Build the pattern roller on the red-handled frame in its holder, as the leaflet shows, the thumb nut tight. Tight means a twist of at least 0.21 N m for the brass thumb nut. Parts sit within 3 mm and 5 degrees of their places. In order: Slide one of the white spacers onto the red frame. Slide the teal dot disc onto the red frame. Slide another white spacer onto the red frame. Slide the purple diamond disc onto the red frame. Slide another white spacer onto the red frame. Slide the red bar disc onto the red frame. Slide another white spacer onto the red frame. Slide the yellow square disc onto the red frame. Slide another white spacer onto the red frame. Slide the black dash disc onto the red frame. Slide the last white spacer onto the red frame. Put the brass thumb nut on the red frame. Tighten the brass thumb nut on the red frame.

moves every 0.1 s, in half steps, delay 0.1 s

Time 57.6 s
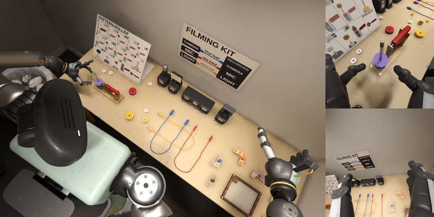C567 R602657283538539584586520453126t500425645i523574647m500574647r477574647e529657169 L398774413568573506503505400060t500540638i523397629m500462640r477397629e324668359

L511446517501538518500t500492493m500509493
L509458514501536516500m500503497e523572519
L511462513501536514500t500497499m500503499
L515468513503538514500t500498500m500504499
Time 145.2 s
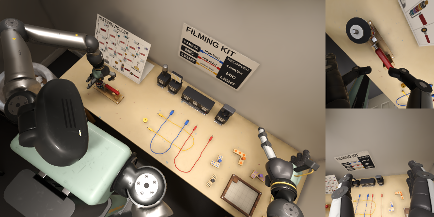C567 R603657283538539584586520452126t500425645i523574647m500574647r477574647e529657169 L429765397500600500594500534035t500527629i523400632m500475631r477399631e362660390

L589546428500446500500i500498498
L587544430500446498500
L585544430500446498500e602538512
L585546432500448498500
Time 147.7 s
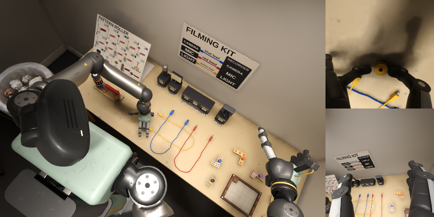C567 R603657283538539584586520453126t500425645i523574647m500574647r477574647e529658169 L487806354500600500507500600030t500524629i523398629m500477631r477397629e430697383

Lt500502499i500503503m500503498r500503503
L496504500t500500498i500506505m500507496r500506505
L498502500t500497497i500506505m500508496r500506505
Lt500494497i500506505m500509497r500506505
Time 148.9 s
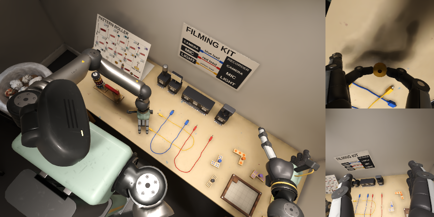C567 R603657283538539584586520453126t500425645i523574647m500574647r477574647e529658169 L484798356500600500497500600024t500522628i523410640m500480630r477411640e425693386

L415434562500424502500e412440538
L413442562500422502500e405446530
L413444562500422502500e405442522
L413446562500420500500e401442514
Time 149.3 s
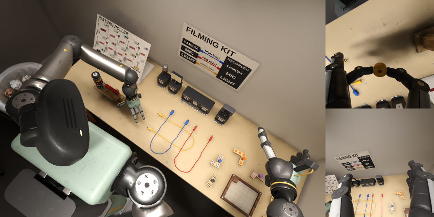C567 R603657283538539584586520453126t500425645i523574647m500574647r477574647e529658169 L467783369500600500447500585024t500522628i523413641m500480630r477413641e405682394

L415450562500420500500e398456503
L411454564498420502500e398470493
L411456564498420502500e402460488
L411456564500420500500e407458482
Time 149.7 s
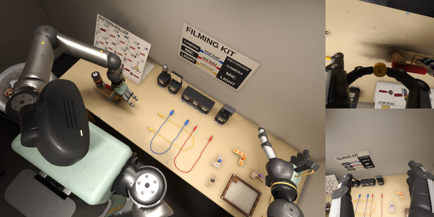C567 R603657283538539584586520453126t500425645i523574647m500574647r477574647e529658169 L449772383500600500408500540024t500522628i523413641m500480630r477413641e383673395

L415456562500422500500e413466478
L413456562500420502500e415476468
L413456564500420502500e425468469
L413462564500420500500e431472467
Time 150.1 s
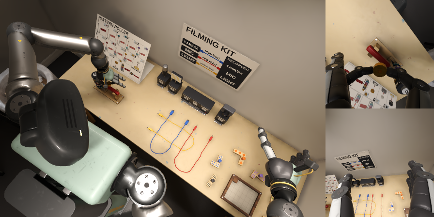C567 R603657283538539584586520453126t500425645i523574647m500574647r477574647e529658169 L430763397500600500402500481024t500522628i523413641m500480630r477413641e363665390

L415468562500422500500
L426486553500432502500
L440502543502444502500
L457512532502460502500
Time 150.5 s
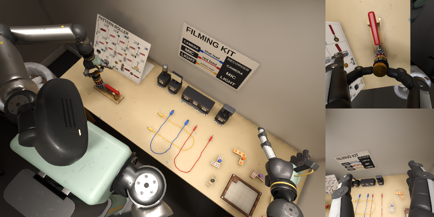C567 R602657283538539584586520453126t500425645i523574647m500574647r477574647e529657169 L413757410500600499428500431024t500522628i523413641m500480630r477413641e349662383

L469516521500474500500
L486514507500488500500
L496508500
hold
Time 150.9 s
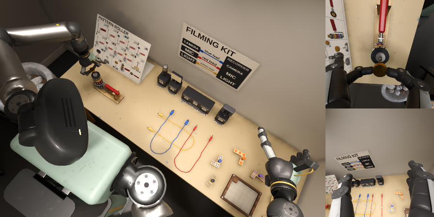C567 R603657283538539584586520453126t500425645i523574647m500574647r477574647e529657169 L406760415500600499444499417024t500522628i523413641m500480630r477413641e347663382

hold
hold
L500500498
L502504496502500498500
L504506494504500498500
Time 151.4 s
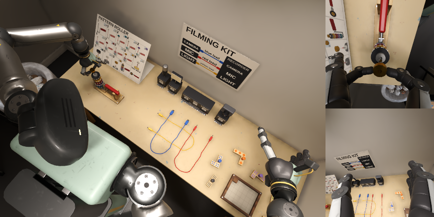C567 R603657283538539584586520453126t500425645i523574647m500574647r477574647e529657169 L406761415500600500444500417024t500522628i523413641m500480630r477413641e347664382

L504506492504500498500
L506506492502500496500
L504506494502500496500
L504506494504500498500
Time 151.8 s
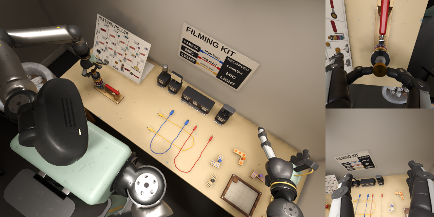C567 R603657283538539584586520453126t500425645i523574647m500574647r477574647e529657169 L407762414502600502445503417024t500522628i523413641m500480630r477413641e346664381

L502506496
L500508498
L500510498
L500510498
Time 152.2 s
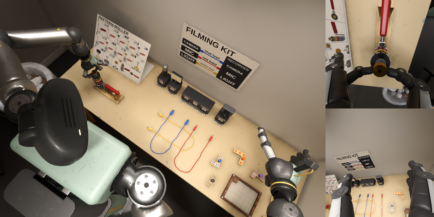C567 R603657283538539584586520453126t500425645i523574647m500574647r477574647e529657169 L408764413502600504445504417024t500522628i523413641m500480630r477413641e346665381

L498508498
L498506498
L498498498
hold
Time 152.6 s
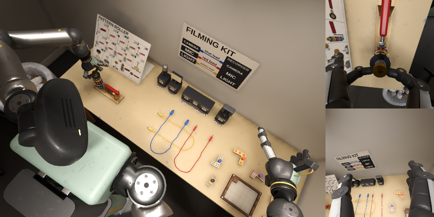C567 R603657283538539584586520453126t500425645i523574647m500574647r477574647e529657169 L408766413502600504445505417024t500522628i523413641m500480630r477413641e346666381

hold
hold
hold
hold
L500498498500514500500
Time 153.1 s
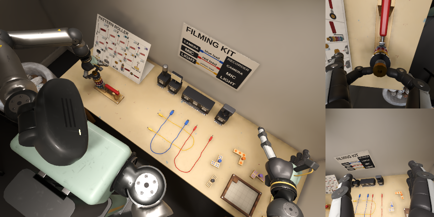C567 R603657283538539584586520453126t500425645i523574647m500574647r477574647e529657169 L408766413502600504445504417024t500522628i523413641m500480630r477413641e346666381

L500500498500532500500
L500500498500554500500
L500498498500574500500
L500500498500594500500
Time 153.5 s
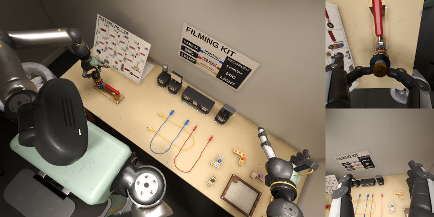C567 R603657283538539584586520453126t500425645i523574647m500574647r477574647e529657169 L408766413503600503427504431024t500522628i523413641m500480630r477413641e346666381

L500500498500606500500e504492502
L500500496500612500500
L500500496500612500500
L500500496500612500500
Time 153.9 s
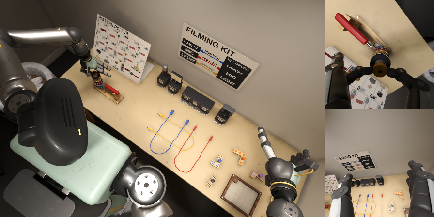C567 R603657283538539584586520453126t500425645i523574647m500574647r477574647e529657169 L408766413504600500400504500024t500522628i523413641m500480630r477413641e346664382

L500500496502614500500e510490506
L498500496500614500500
L498498496500612500500
L498500498500614500500e512490511
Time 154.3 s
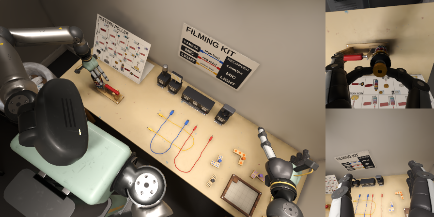C567 R603657283538539584586520453126t500425645i523574647m500574647r477574647e529658169 L409766413503600497433504574024t500522628i523413641m500480630r477413641e348663383

L498500498500614500500
L496500498500612500500
L496500498500610500500e508490506
L496500500502612498500
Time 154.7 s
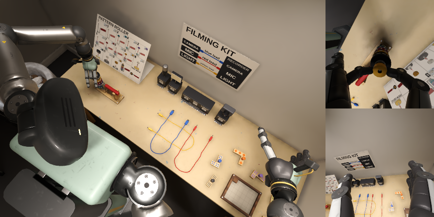C567 R603657283538539584586520453126t500425645i523574647m500574647r477574647e529657169 L408766412499600495512505599024t500522628i523413641m500480630r477413641e351661385

L496500500500614498500
L494500500500612500500e508484504
L496500500502612500500
L496500500502614500500e500498500
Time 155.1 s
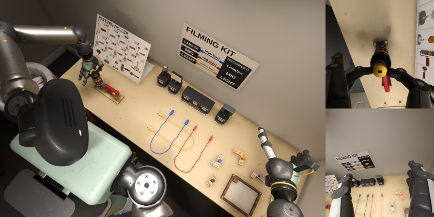C567 R603657283538539584586520453126t500425645i523574647m500574647r477574647e529657169 L408766412497600497582504558024t500522628i523413641m500480630r477413641e353659385

L496500500500612500500
L496500500500612500500
L498500500500612500500
L498500500500596500500
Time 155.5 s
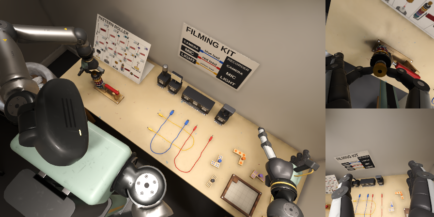C567 R603657283538539584586520453126t500425645i523574647m500574647r477574647e529657169 L408766413496600501597504477024t500522628i523413641m500480630r477413641e353658385

L498500500500574500500t500496499m500508497
L498500500500550500500t500499499m500503499
L498500500500532500500t500501500m500500501
L498500500500514498500m500499500
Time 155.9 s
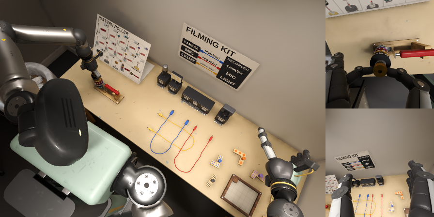C567 R603657283538539584586520453126t500425645i523574647m500574647r477574647e529657169 L408766413497600503569505428025t500523628i523413641m500480630r477413641e352658385

L498500500500504498500m500499500
Lt500501500m500499500
Lt500503500m500497500
Lt500504500m500496500
